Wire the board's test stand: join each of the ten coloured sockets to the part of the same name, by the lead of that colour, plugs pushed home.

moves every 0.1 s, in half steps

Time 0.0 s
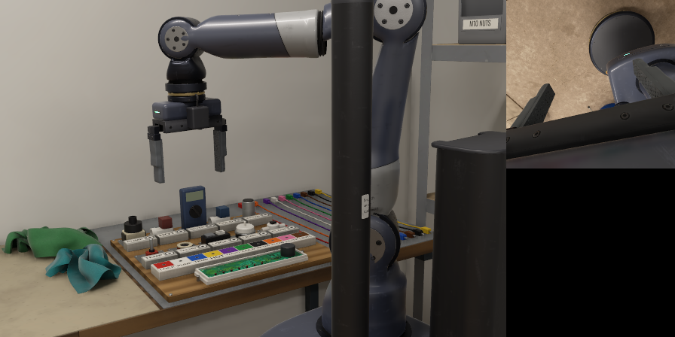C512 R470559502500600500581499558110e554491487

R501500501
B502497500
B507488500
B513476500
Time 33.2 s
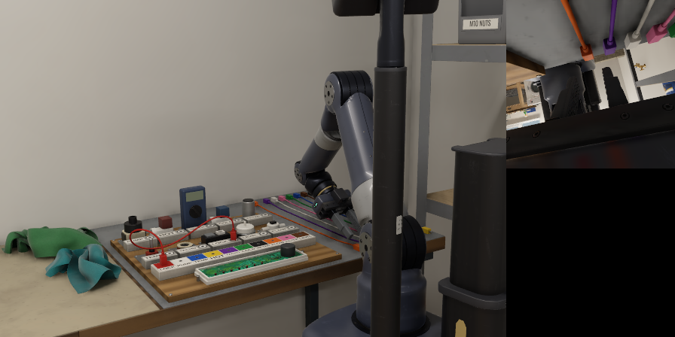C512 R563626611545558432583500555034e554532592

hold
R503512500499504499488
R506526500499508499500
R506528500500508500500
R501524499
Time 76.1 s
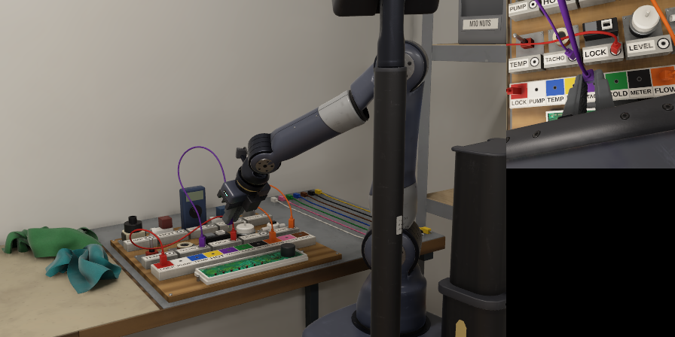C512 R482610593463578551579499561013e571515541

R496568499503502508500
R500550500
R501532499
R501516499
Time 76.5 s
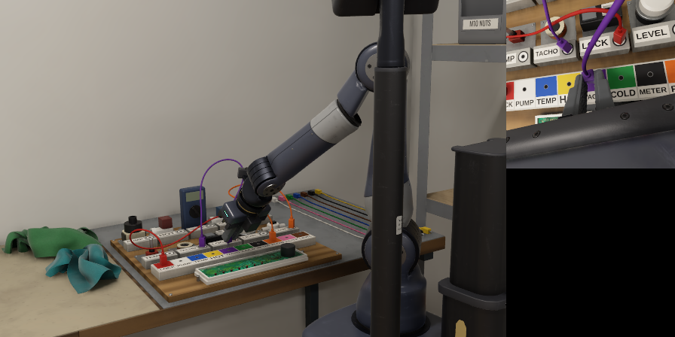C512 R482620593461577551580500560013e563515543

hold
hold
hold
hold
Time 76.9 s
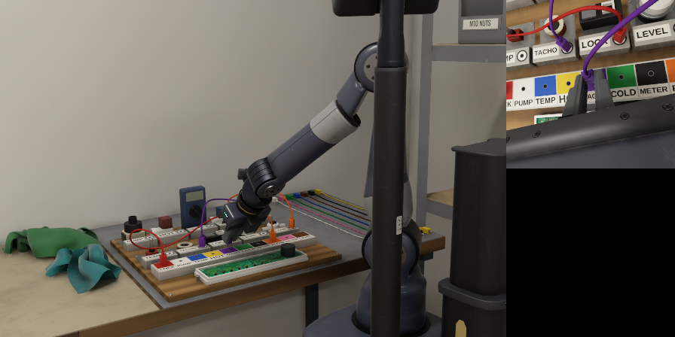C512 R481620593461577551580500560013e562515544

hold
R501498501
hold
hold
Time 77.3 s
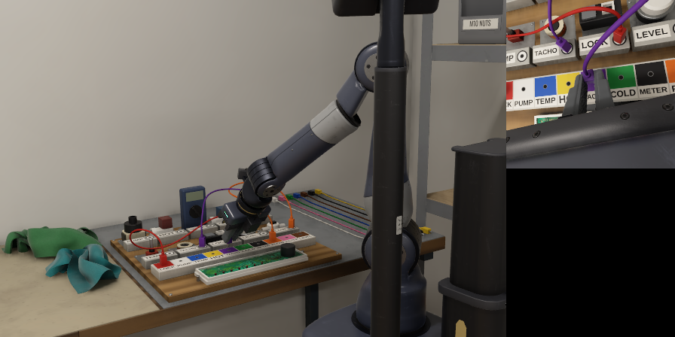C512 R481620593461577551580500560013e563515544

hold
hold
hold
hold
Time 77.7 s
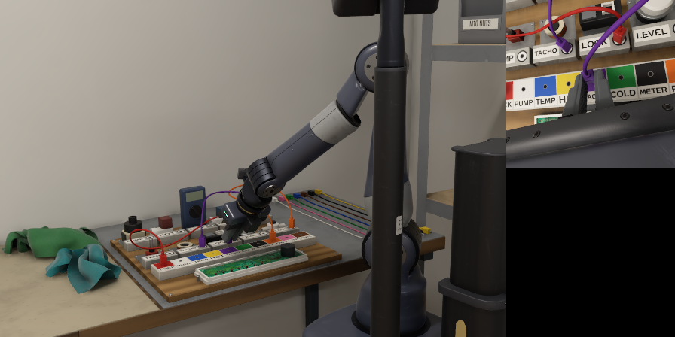C512 R481620593461577551580500560013e563515544

hold
hold
hold
R501506501
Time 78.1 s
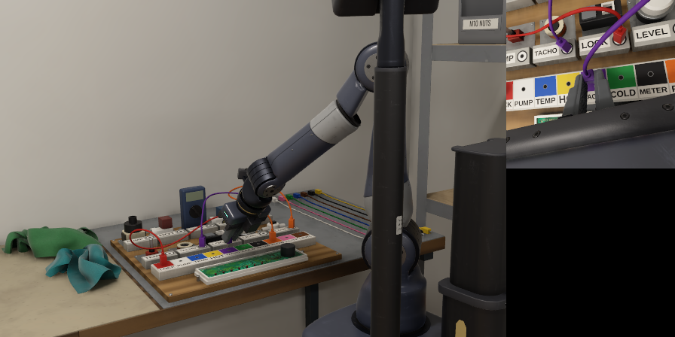C512 R481620593461577551580500560013e563515544

R500512500
R500514500
R501512499
R503514500499500499500
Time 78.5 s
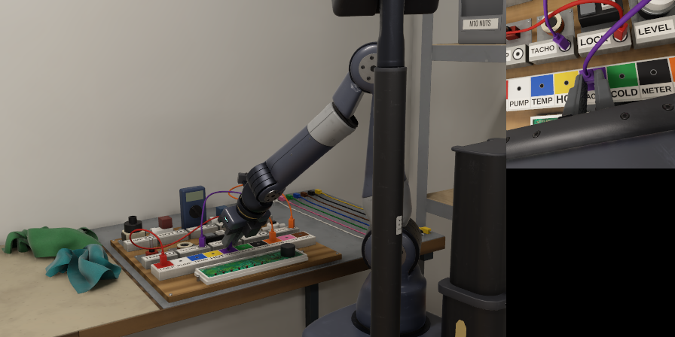C512 R481623593461577551580500561013e560516544

R503516500
R501514501
hold
hold
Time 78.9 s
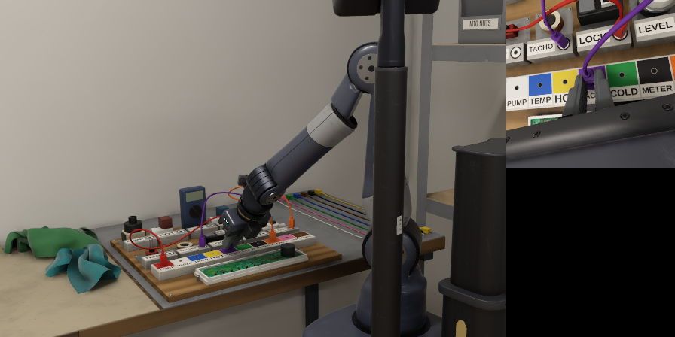C512 R482624593461577551580500561013e559516545

R501514501
R501518501
R501522501499500499500
R501522501
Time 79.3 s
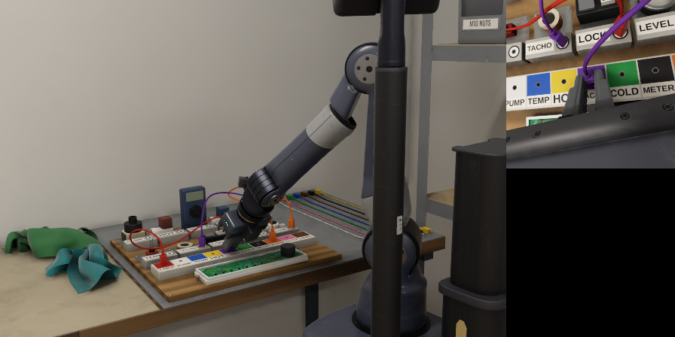C512 R482625593461576552580500561013e558516545

R501520501
hold
hold
R501510501
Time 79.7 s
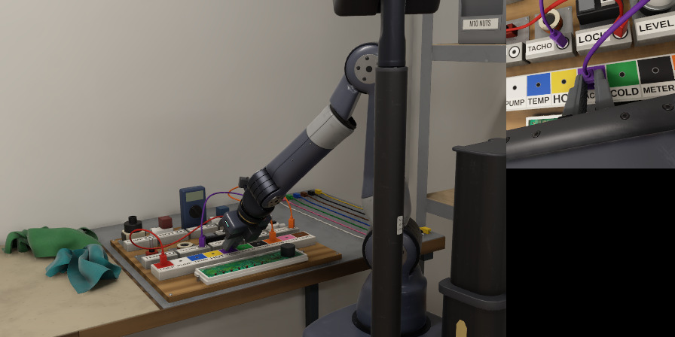C512 R482625593460576552580500561013e558516545

R501502501497500497510
R501500501497500497500
hold
hold
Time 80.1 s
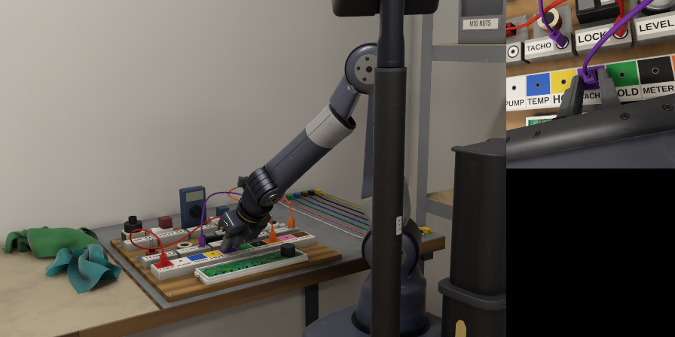C512 R482625593461577551580500561023e558516545

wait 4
R501500499
hold
hold
R501500501
hold
R503498500
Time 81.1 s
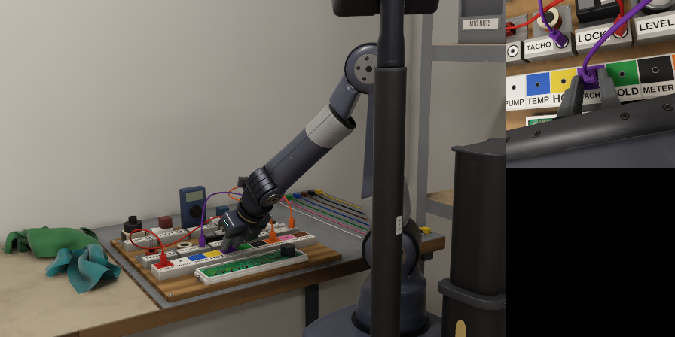C512 R482625593462577551580500561023e558516545

R510484490
R516466482
R517434480
R514410483499502501500
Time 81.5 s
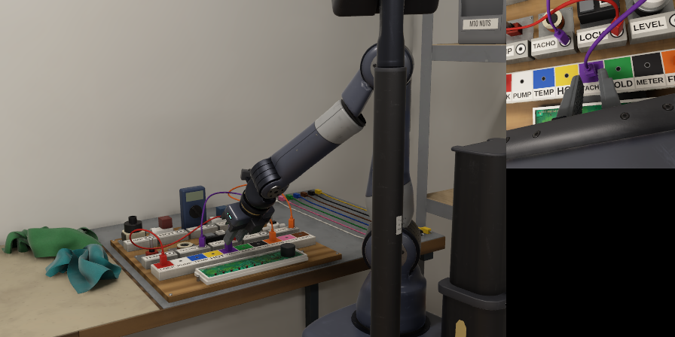C512 R484617590461577551580500561023e568515542

R511396489494506506500
R506394500490514513511
R506400520486522520500
R509410542483528525500
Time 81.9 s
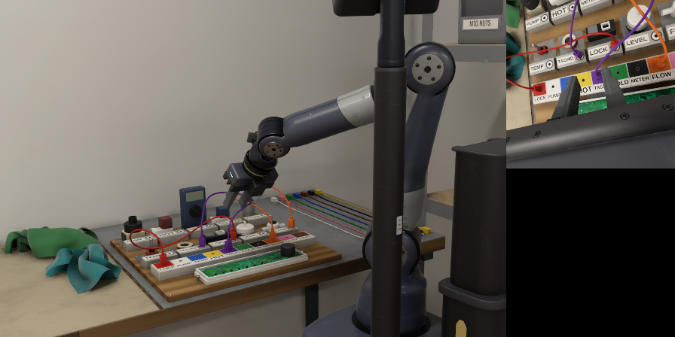C512 R485597589460577550584508554032e584516537

R516432569480532528500
R518458589480534531500
R518480595480536531500
R520494593480536531500
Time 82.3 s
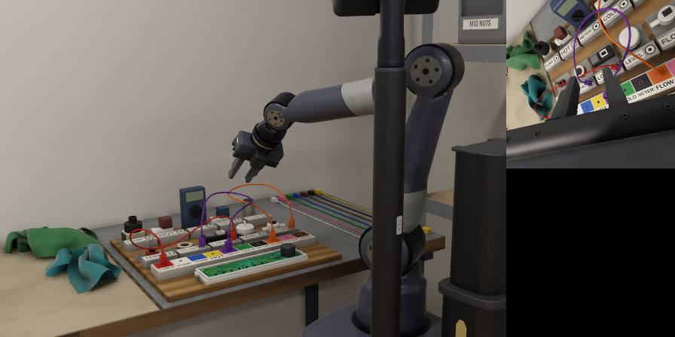C512 R489584607455575549589537526034e583517532

R518504592480536531500
R518508586480534531500
R517510585480534531500
R517512582480534531500
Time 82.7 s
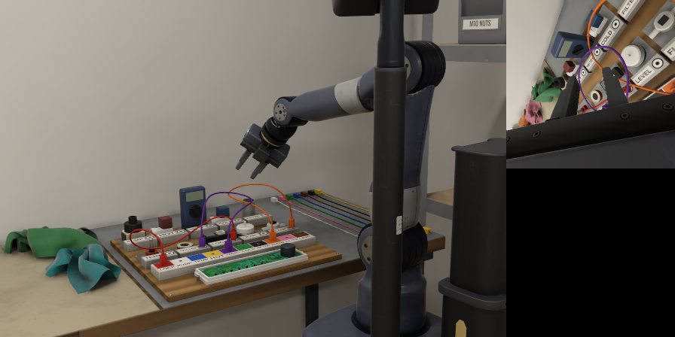C512 R493586626451571550581559496034e574515536

R517514579480536531500
R517512579480536531500
R516512578480534531500
R517512579479534533500
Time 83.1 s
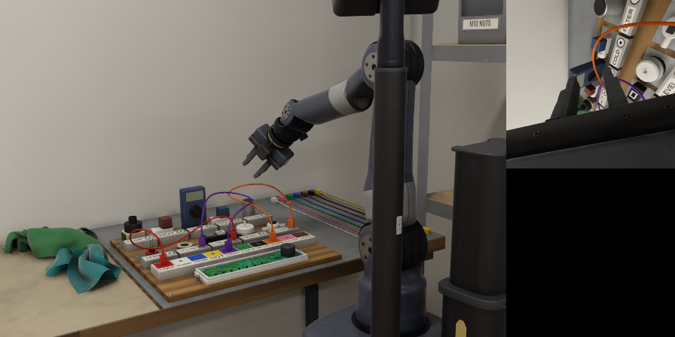C512 R496589643448567553560573467034e567515545

R517512576479534533500
R516510575480534531500
R517510576480536531500
R517510576480534531500
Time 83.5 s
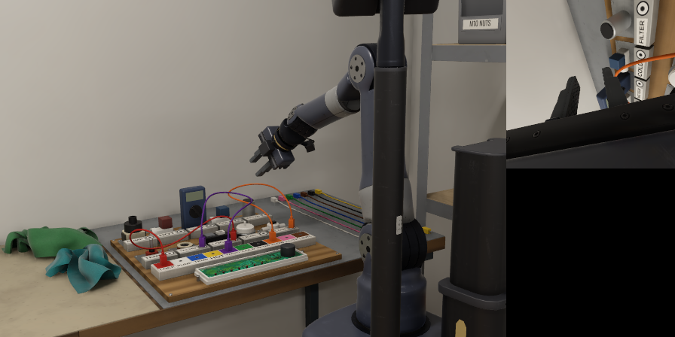C512 R500591660447563556530576443034e562517557

R517510576480534531500
R517510576479534530500
R517510576479534530500
R518512578480536531500
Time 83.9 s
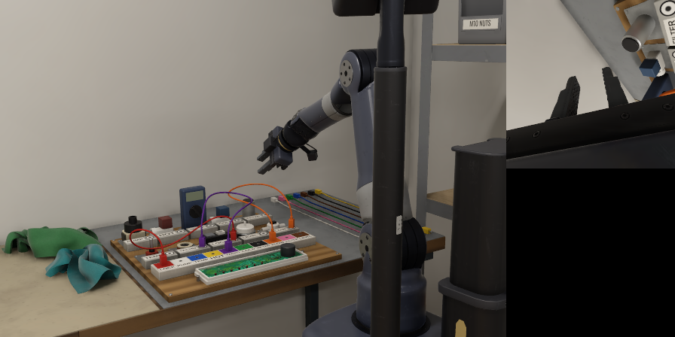C512 R503594677447561560496569427034e559520570

R518512581480536531500
R520512582479534533500
R518514583479534533500
R518516583480534531500
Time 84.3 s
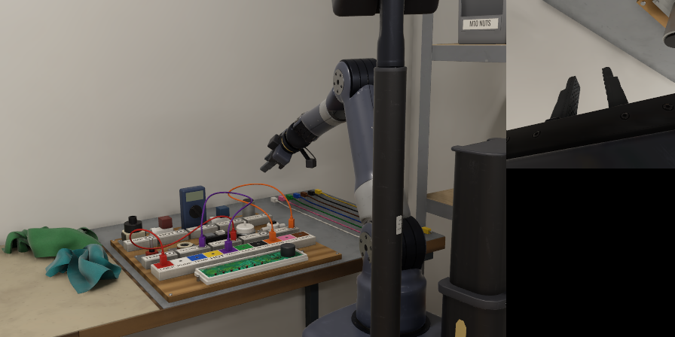C512 R507597695450558564462551423034e557526583

R520522585480534531500
R523528588480536531500
R521536589480536531500
R521544589480534531500
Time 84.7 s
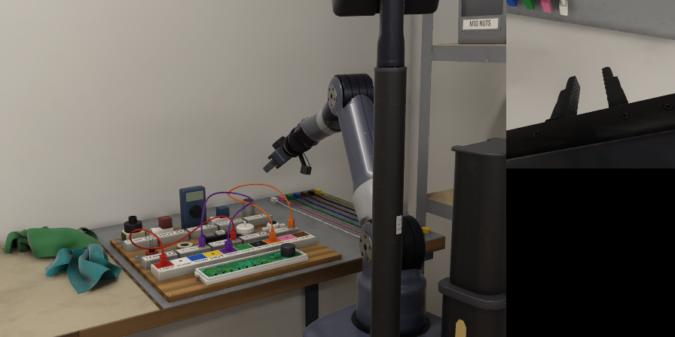C512 R512604714454557568433527431034e556536598

R520558582482532530500
R517570571482530527500
R513574552486526520500
R510570533492518514500
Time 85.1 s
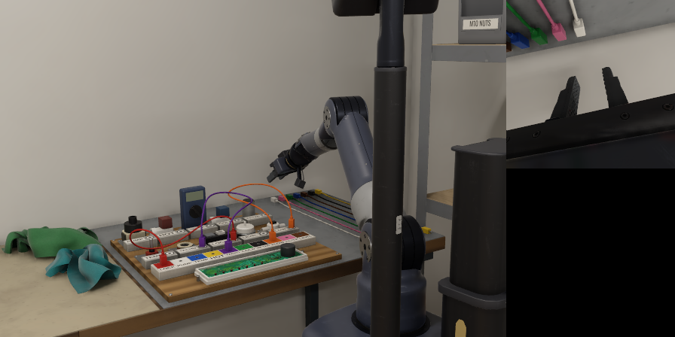C512 R515619730458558570416504446034e555550612

R506552514497510508500
R504532504
R499512499500500500500
hold
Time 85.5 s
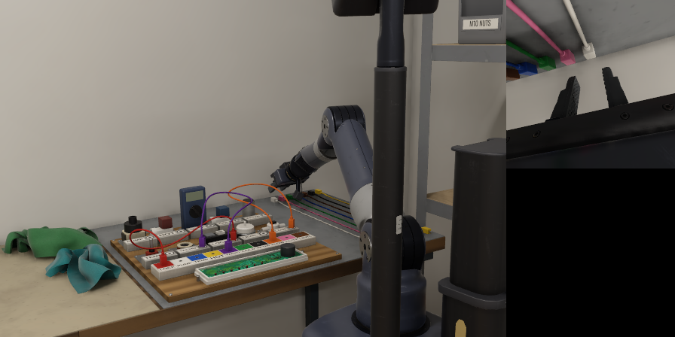C512 R516627732459557571414500449034e555555615

R500498497
hold
R501500499500500500489
R496512496500504500500
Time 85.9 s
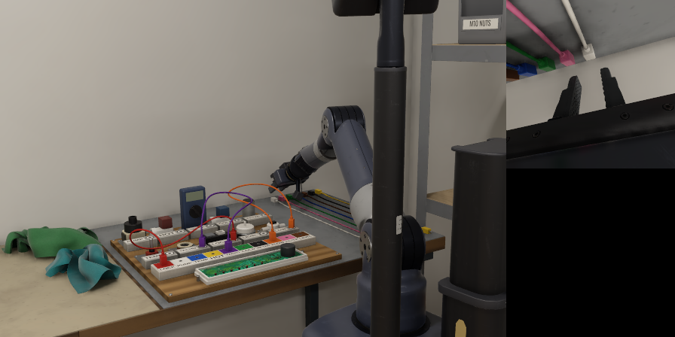C512 R516628732459558571414500450025e555555615

R492522492500506500500
R493526493
R499524496
R500518497
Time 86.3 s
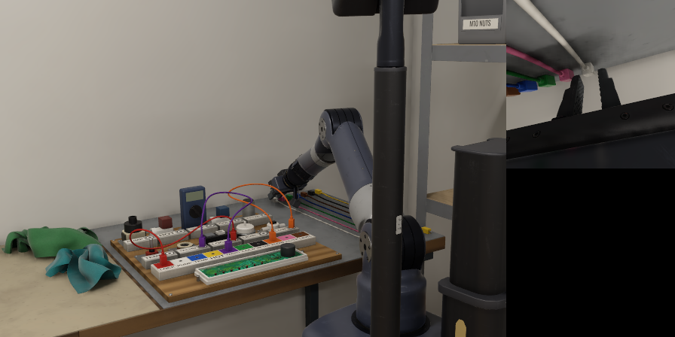C512 R515634731461558571413500452023e553556616

R501512499
R501506499
R501504499
hold
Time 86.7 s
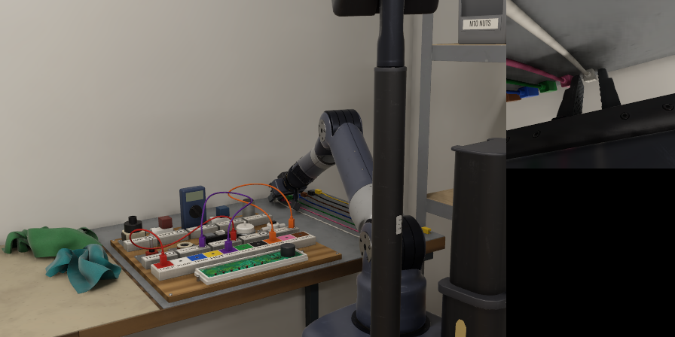C512 R515635731461558571413500452023e553557617

hold
R500498497501500501477
hold
hold
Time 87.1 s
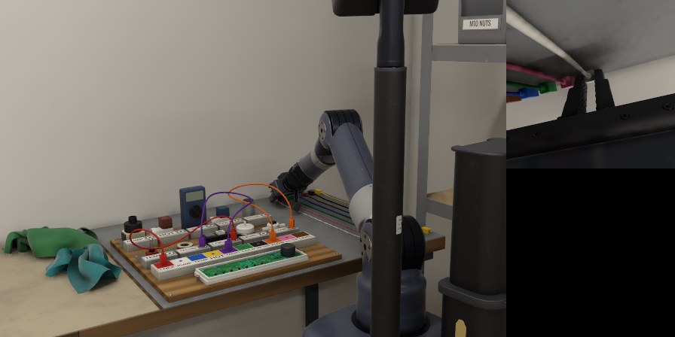C512 R515635731460557572412500452013e553557617

R500498500
hold
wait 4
R501496496
hold
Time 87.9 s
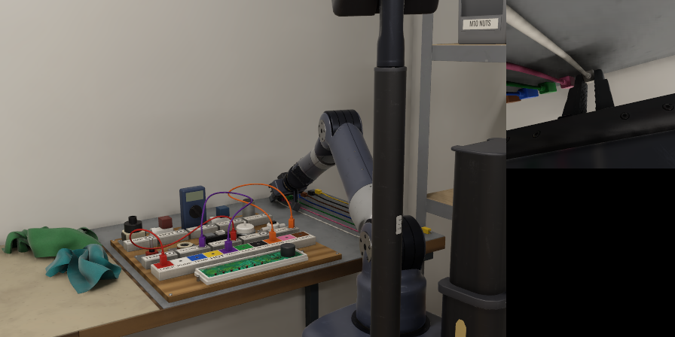C512 R514635731460557572413500452013e553557617

R500496497
hold
hold
R501478499
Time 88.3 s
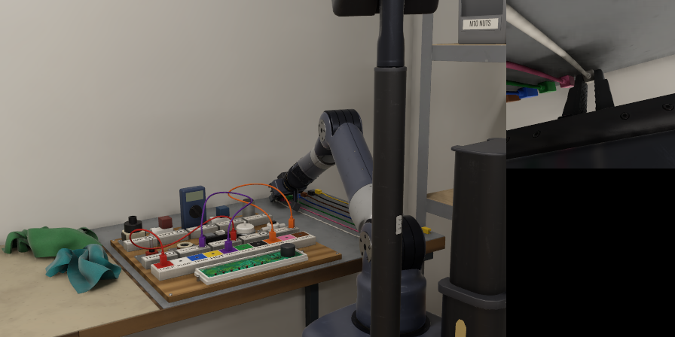C512 R514635731460557572413500452013e553557617

R503454497501498499500
R501424496504492493500
R500400494510486487500
R500390492514478480500
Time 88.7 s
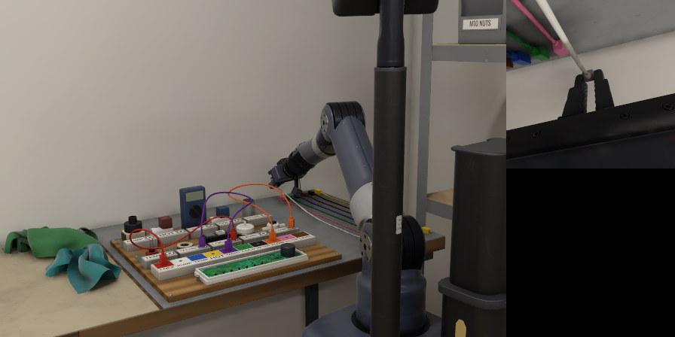C512 R514621730459557571416506447013e554551612

R496388484517472477500
R486402463518470476500
R477412441521466473500
R469432418521464470500
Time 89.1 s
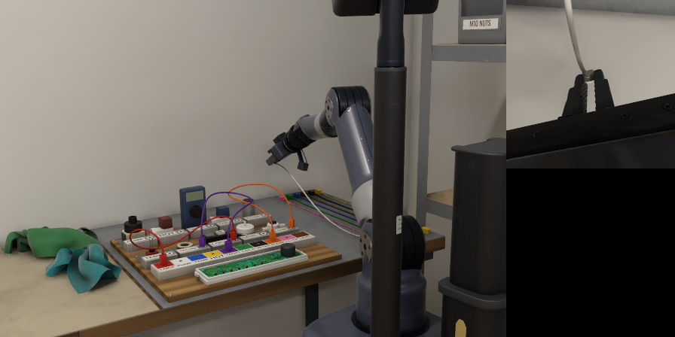C512 R512602725454555570429525434013e556540603

R465450408521464470500
R463466407520464472500
R465476408520464472500
R465484405521462470500
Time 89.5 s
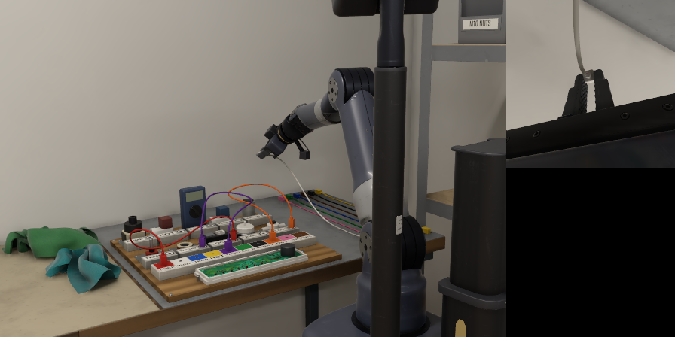C512 R505592707448555565457549424013e556529588

R465488408523462472500
R466490410523464472500
R467492411521464470500
R469492415521464470500
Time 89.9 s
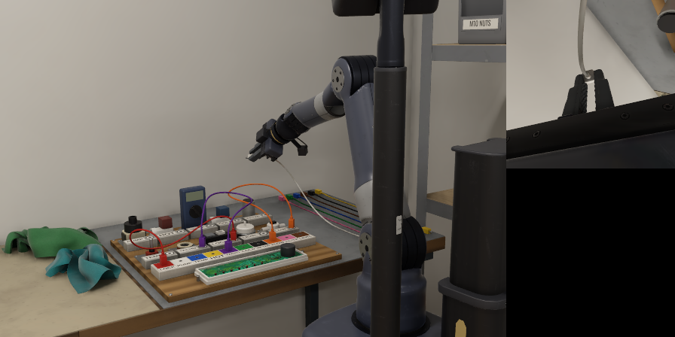C512 R496589685443557559495569428013e557522575

R467492417521464470500
R467492414521462470500
R469492415521464470500
R470492417521464470500
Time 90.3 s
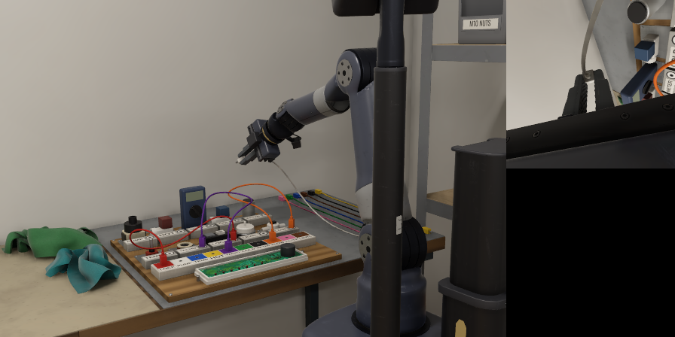C512 R489587666441561553529577444013e558519564

R470492417521464470500
R470494417521462470500
R469494418521464470500
R469492418521464470500
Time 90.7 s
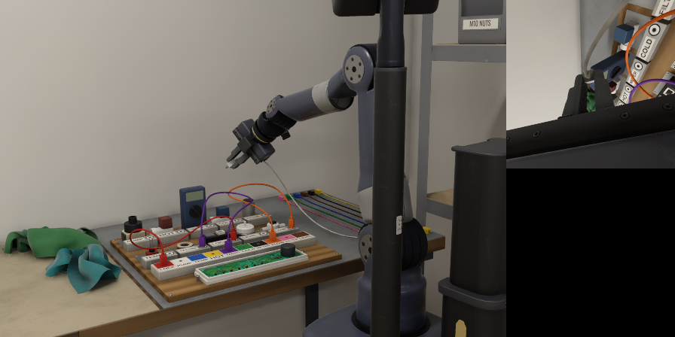C512 R482586649442566547559574469013e560516554

R469492415521464470500
R470492417520464472500
R469492415520464472500
R470494414520464472500
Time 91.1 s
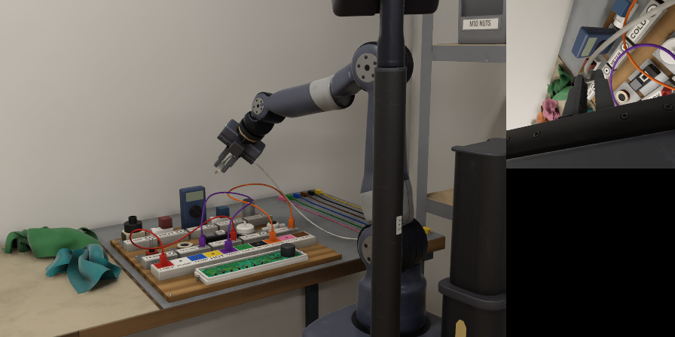C512 R475584630445572543579562499013e564515547

R467496411521464470500
R466498410521464470500
R465502405521464470500
R465510405520464472500
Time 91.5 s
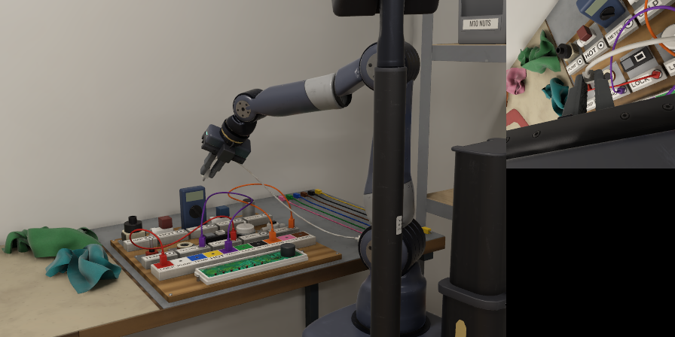C512 R467584610450577541586540530013e566515543

R463516404520464472500
R463528404518466473500
R466540407517468475500
R469556418517470477500
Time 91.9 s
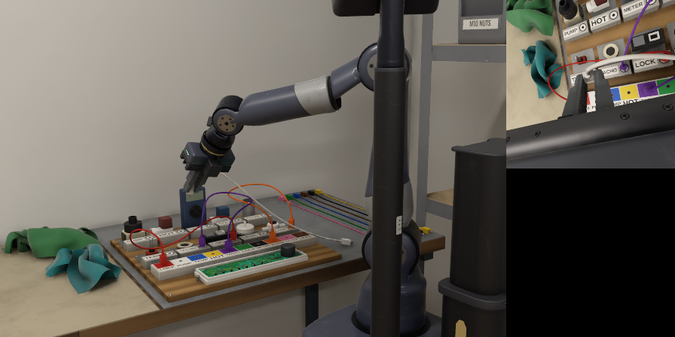C512 R459590589456580540581516556013e563515543

R472572429516472479500
R480590449511478483500
R489598469508486489500
R496586487
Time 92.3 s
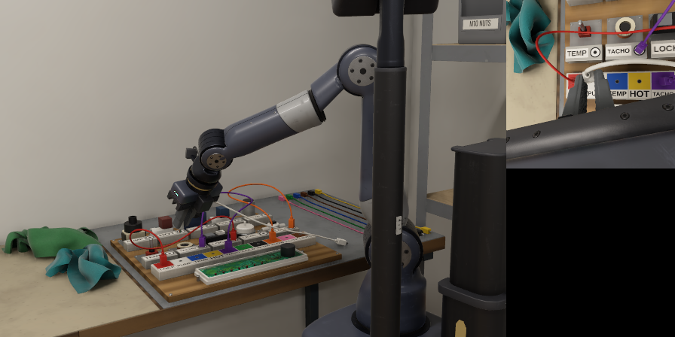C512 R454608578460582541572500569013e551517544

R499570496
R501548501
R503528503
R503510503
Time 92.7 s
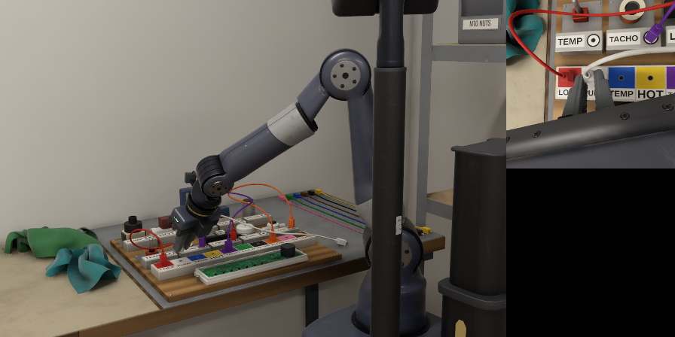C512 R454619577460582541572500570013e544518544

R503502500
hold
hold
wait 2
R503500503
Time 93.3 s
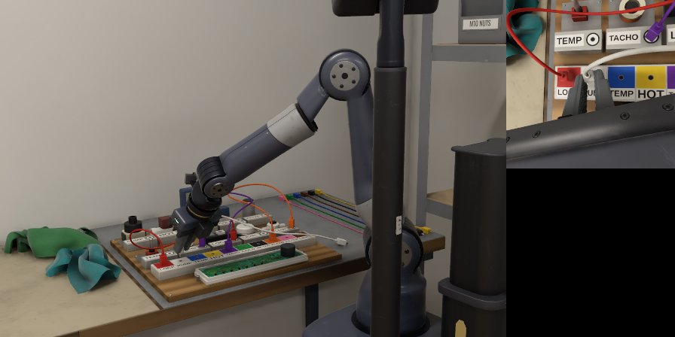C512 R454620577460582541572500570013e544519545

R501500504
hold
R501498501
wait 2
R503506500
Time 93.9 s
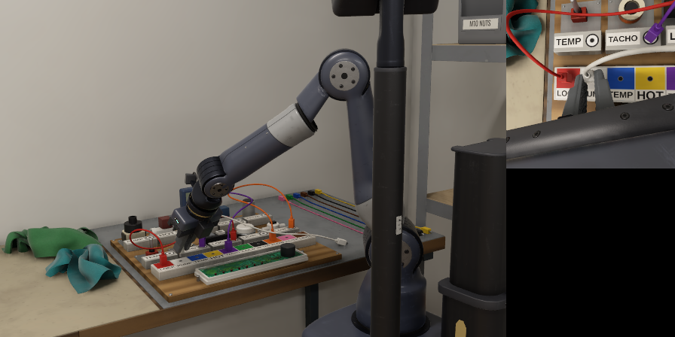C512 R454620577460582541572500570013e544519545

R503512500
R501514501
R501512501
R501514501
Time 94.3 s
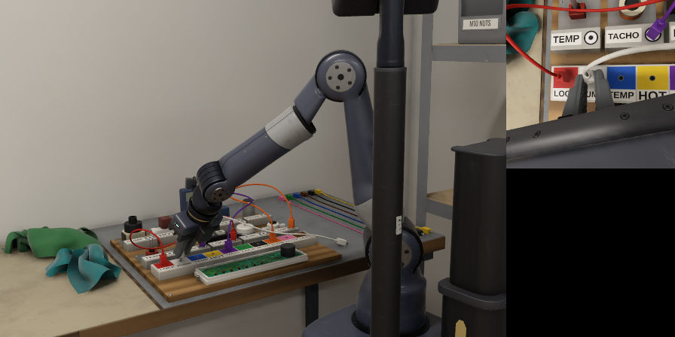C512 R454623577460582541572500570013e542519545

R503514500
R503512500499500499500
R503508500
hold
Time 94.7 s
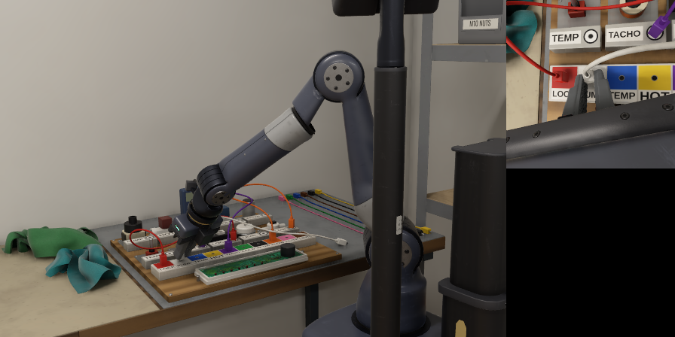C512 R454624577460582541572500570013e541519545

hold
R503512500
R503518500
R503520500
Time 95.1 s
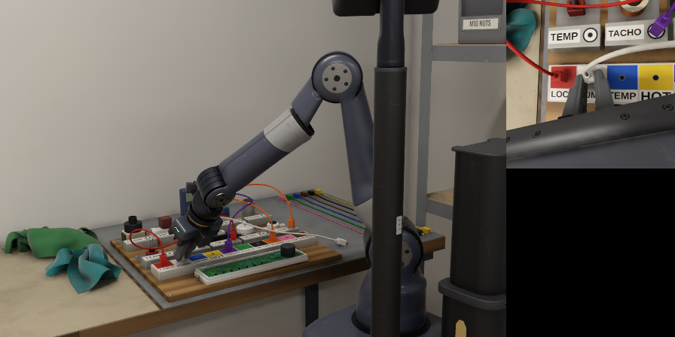C512 R454625577460582542572500570013e541520545

R503518500
hold
R503520500
hold
hold
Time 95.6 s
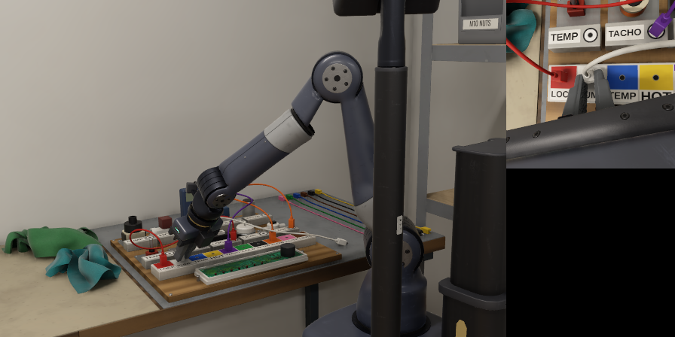C512 R454625577459581542572500570013e540520545

R503510500
R503502500497500497510
R503500500
hold
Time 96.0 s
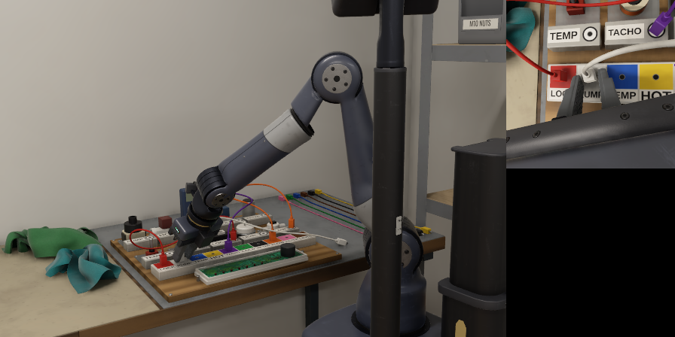C512 R454625577460582541572500570023e541520545

hold
hold
hold
R508482494
R517464486
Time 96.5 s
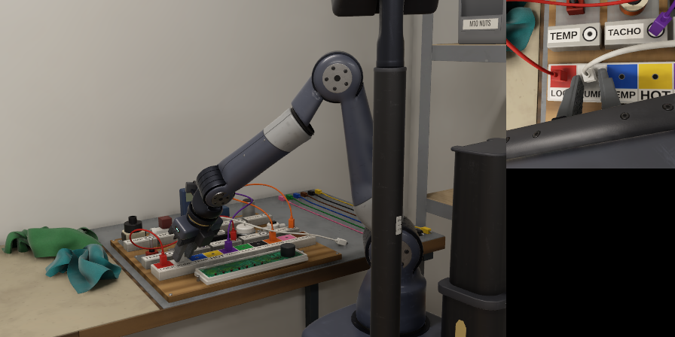C512 R455624577460582541572500570023e542519545

R520434483499496496500
R518412487497492489500
R521400496496486484500
R530404507496484482511
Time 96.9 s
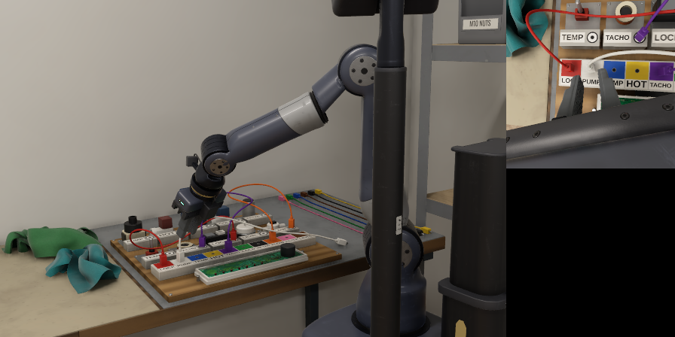C512 R458607574464585537567496574023e555516543

R551422523496482479500
R575442535494480475500
R591464542493478473500
R595478544494476472500
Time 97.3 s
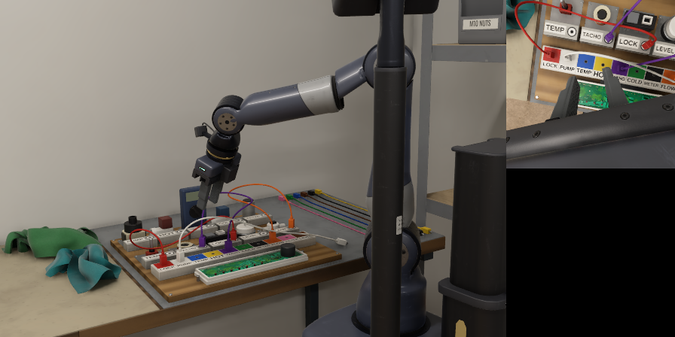C512 R470594580473591530557490582034e567515542

R599486545494476472500
R598490547496476470500
R599494548494474469500
R599494548493474467500
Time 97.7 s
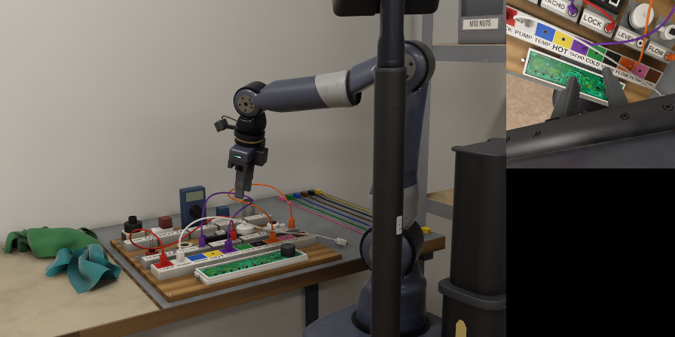C512 R493591591489597521535484592034e573515539

R599494548494474466500
R600494549494474466500
R600498549494474466500
R599502548496474467500
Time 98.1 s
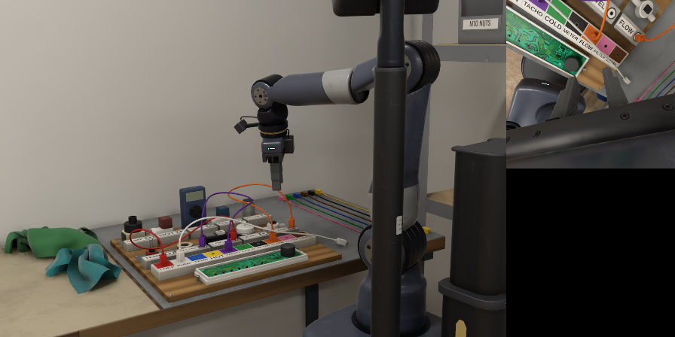C512 R515589601509598515512484598034e574515537

R599510548496474467500
R598516547494476469500
R596528548494476469500
R591540545494476469500
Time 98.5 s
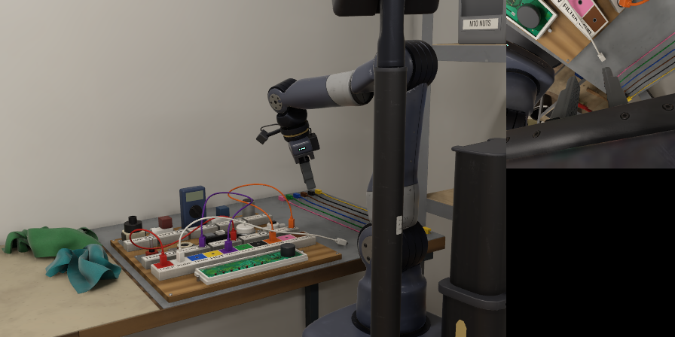C512 R535592610527595514491488599034e572515538

R583554544496478470500
R575566538497480472500
R559582531497480475500
R544592524497482477500
